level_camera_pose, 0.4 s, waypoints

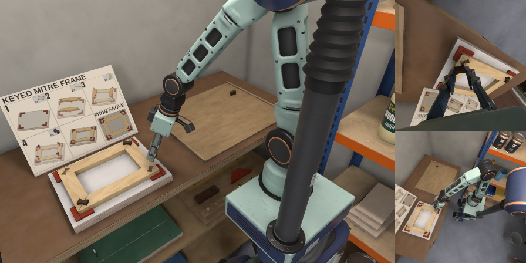R -170 616 723, -38 92 7, -16 0 -99, 29. Base. Camera 732, -2 60 80, 100 4 0
R458654431462592507484500401029 B500500500

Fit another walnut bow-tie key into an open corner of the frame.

R455655427462592505487500401019
